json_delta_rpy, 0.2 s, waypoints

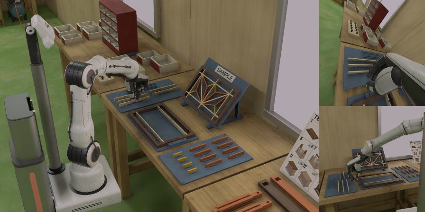R 432 428 68, 3 1 -100, 53 85 2, 12, tips 22 50 177, 34 83 178, 8 84 178, -14 57 94, -30 55 85. Base. Camera -160 -1535 1233, 30 80 -51, 93 -36 -2

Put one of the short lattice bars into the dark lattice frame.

{"arm": {"position": {"x": 6.9, "y": 81.2, "z": -3.8}, "rotation": {"roll": 3.1, "pitch": -1.0, "yaw": 23.9}, "thumb": {"thumb_x": 0.0, "thumb_y": 0.1, "thumb_z": 0.0}, "index": {"index_x": 0.2, "index_y": -0.6, "index_z": 0.1}, "middle": {"middle_x": 0.0, "middle_y": 0.1, "middle_z": 0.1}, "ring": {"ring_x": -0.3, "ring_y": 0.2, "ring_z": -0.9}, "little": {"little_x": 0.3, "little_y": 0.0, "little_z": 0.1}}, "base": {"forward": 0.0, "left": 0.3, "turn_left": 0.0}}
